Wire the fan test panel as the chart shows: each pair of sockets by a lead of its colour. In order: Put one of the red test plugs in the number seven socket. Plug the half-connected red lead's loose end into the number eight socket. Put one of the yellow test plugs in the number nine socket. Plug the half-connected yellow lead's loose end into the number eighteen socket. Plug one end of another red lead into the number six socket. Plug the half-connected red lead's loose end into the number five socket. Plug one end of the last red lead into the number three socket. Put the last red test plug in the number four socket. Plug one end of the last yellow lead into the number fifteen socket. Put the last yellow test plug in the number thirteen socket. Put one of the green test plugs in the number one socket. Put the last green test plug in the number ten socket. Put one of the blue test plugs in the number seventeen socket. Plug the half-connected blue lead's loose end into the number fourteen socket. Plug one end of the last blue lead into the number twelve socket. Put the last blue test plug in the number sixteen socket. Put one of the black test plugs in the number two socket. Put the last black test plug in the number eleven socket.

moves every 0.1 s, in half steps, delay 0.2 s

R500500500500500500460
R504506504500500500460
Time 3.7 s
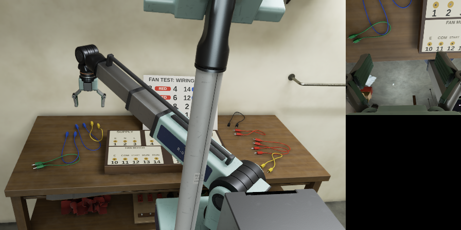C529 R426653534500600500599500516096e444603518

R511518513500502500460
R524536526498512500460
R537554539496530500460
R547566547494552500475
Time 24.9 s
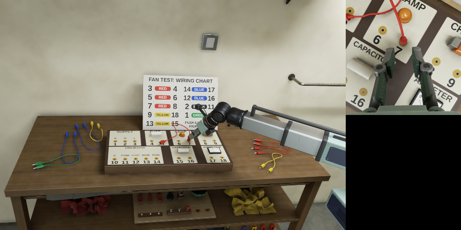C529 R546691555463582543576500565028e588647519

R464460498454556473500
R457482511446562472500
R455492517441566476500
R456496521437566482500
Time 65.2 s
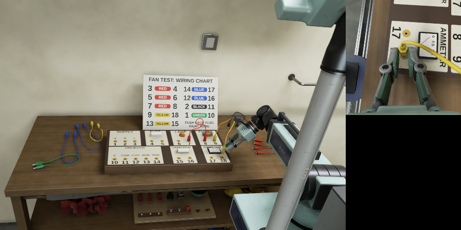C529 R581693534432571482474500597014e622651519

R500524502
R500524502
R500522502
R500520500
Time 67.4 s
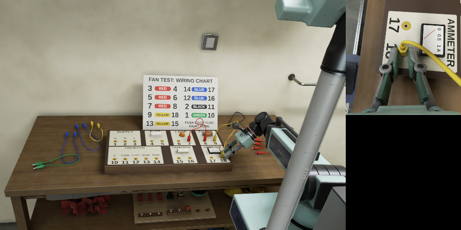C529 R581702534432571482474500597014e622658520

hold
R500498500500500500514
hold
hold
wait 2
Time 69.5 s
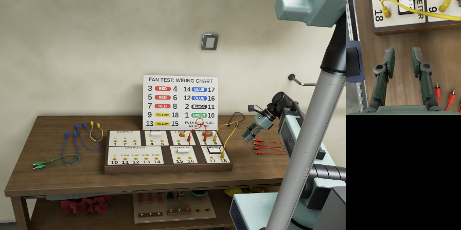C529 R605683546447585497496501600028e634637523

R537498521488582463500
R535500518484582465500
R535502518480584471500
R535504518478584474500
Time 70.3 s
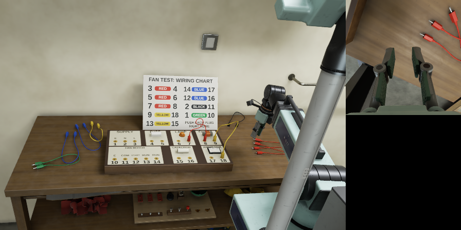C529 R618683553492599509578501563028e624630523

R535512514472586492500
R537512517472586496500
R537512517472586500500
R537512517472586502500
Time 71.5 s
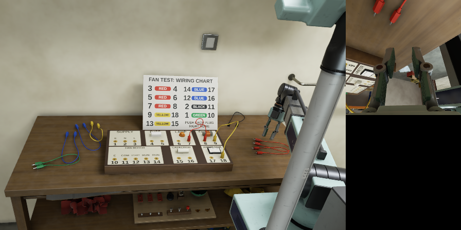C529 R636689561472592472571501430028e649638552

R564528524481566541500
R564536528485554541500
R537540521490534531500
R507536509
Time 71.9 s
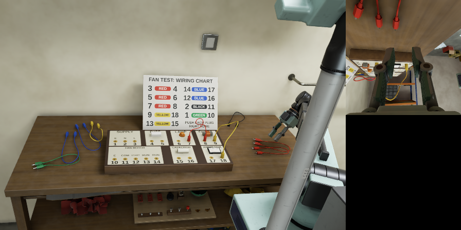C529 R646692564443579479535500406028e670646552

R490524499
hold
hold
hold
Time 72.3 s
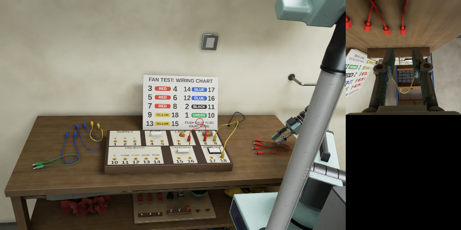C529 R650697566430570485521500402028e680656552

hold
R492508499500500502495
R482518499500500504500
R464538496497500512500
R451554491497498520500
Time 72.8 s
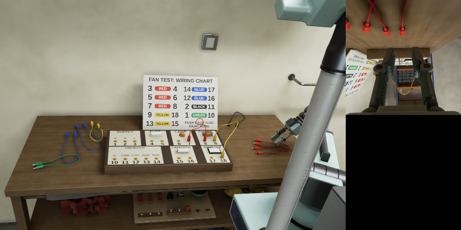C529 R649698566430570485521500402028e679657551

R439566488495498522500
R437568488497498520500
R447556490
R462540491
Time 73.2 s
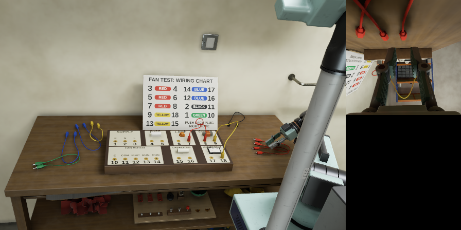C529 R643705565425564484521500402023e676666551

R478522495
hold
hold
hold
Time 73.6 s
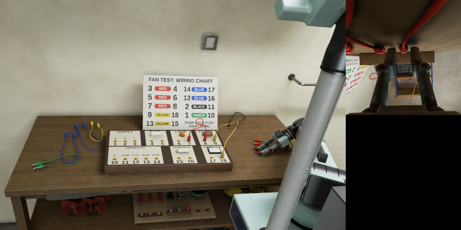C529 R634714563421559483522500402023e672675550

R500500500500500500477
hold
hold
hold
hold
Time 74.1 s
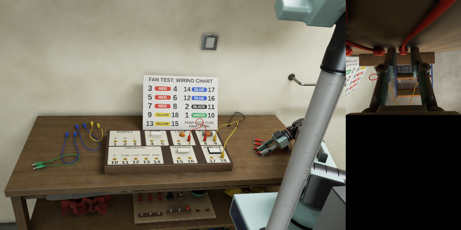C529 R634714563421559483522500402023e671675550

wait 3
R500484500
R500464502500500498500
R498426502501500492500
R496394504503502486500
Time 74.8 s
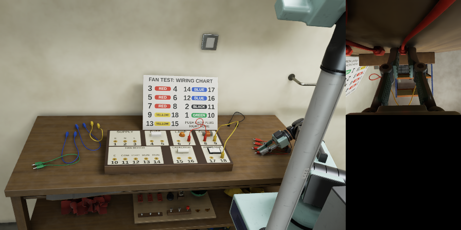C529 R634714563421559483522500402014e671675550

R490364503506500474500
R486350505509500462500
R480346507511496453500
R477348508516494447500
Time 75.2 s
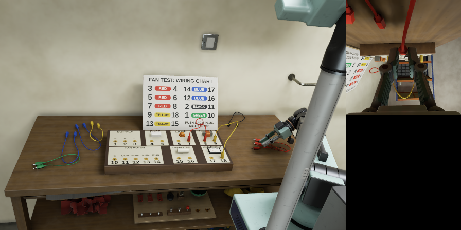C529 R634702564424563483521500402015e668659549

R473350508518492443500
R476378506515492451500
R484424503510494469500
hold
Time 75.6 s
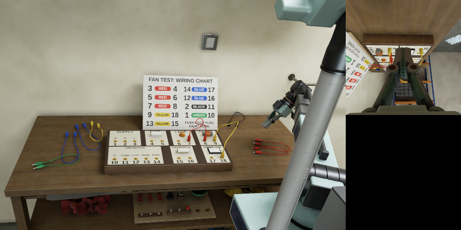C529 R630674565448584488524501403000e655629548

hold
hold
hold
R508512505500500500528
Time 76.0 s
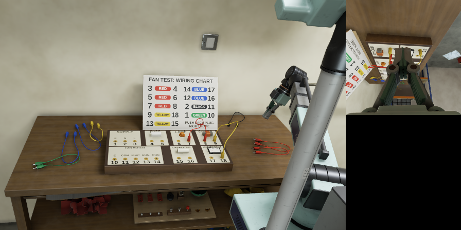C529 R628664565460591491527502404000e647618547

R517528509500502502500
R535552518497514512500
R548570525494526524500
R560584528493540538500
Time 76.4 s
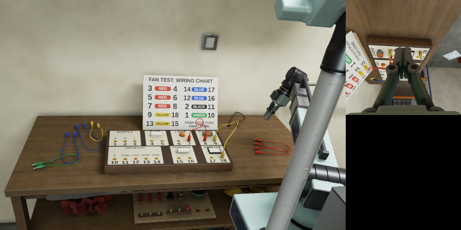C529 R630667566459591491527502404006e648619547

R564590530493550546500
R564590528496556552500
R564592528500556552500
R564592526503552548500
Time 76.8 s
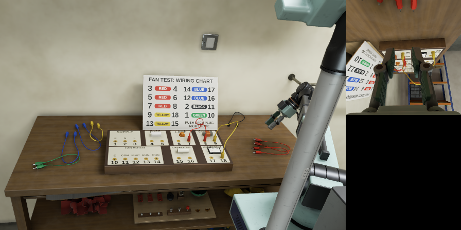C529 R639680571440580499504501400028e663634548

R562590526505544538500
R551576523504530524500
R537558519503516512500
R521534511
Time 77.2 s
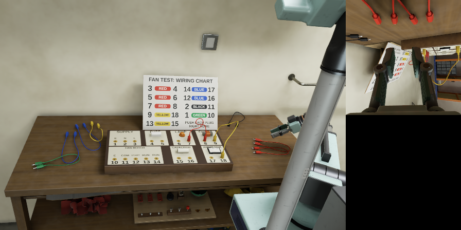C529 R648694575424563517478500402028e681656543

hold
hold
hold
hold
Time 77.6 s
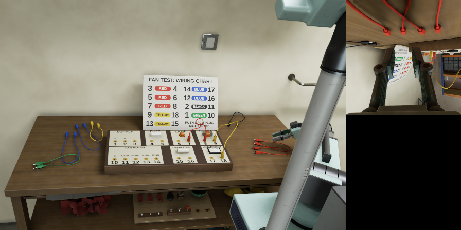C529 R653701577422558523471500404028e686664542

R492504501500500500495
R480512505
R459528511
R441542518
R428552521
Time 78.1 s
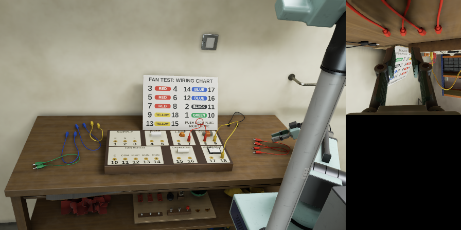C529 R651702578422559523471500404023e685665542

R426554521
R441546516
R461536511
R480520507
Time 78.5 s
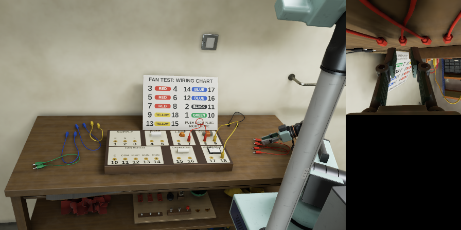C529 R640710581422559523471500404023e677671545

R492510503
hold
hold
R500500500500500500477
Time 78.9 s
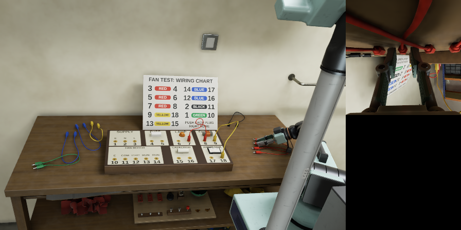C529 R637714582422559523471500404023e672675546

hold
hold
hold
hold
hold
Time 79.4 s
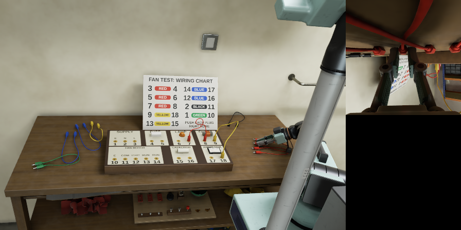C529 R636714582422559523471500404014e672675546

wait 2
R500484500
R500464500
R500426500
R500394500500502500500
R498362502502504500500
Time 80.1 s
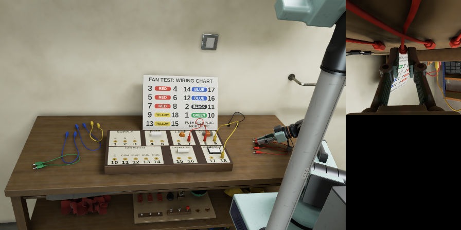C529 R637712582422559523471500404014e672673546

R496346504502506502500
R492336505
R489334507500504500500
R487332509500500498500
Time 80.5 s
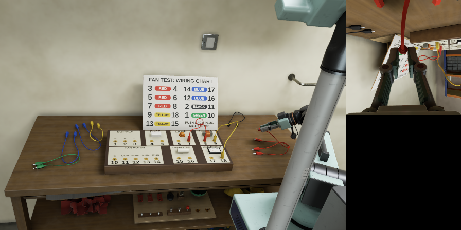C529 R636689583423559525469500405014e672656545

R485332509502498496500
R483332511502496496500
R479332509502494494500
R478332506501490492500
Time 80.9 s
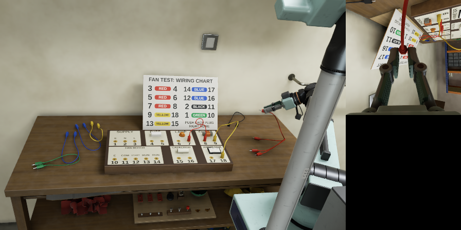C529 R634661584424560526469501405014e670633546

R476332502501488490500
R472332496501486490500
R471334488503486490500
R465336480503486490500
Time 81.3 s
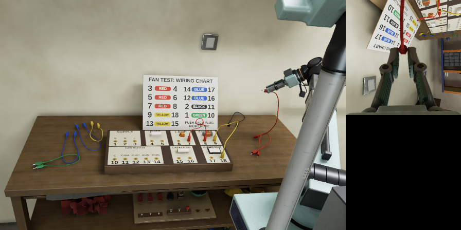C529 R631634585426564522474504403014e666608549

R458344473503484488500
R444360466503484488500
R429384459503484488500
R411418456505482488500
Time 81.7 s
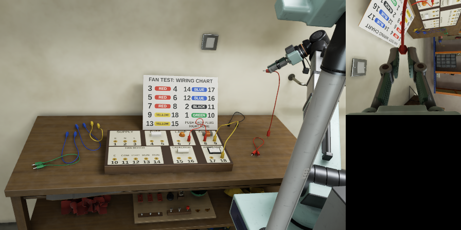C529 R625608581429569517482507402014e661583550

R393446455505482488500
R375472455505480486500
R361488454505478486500
R345496451507476486500
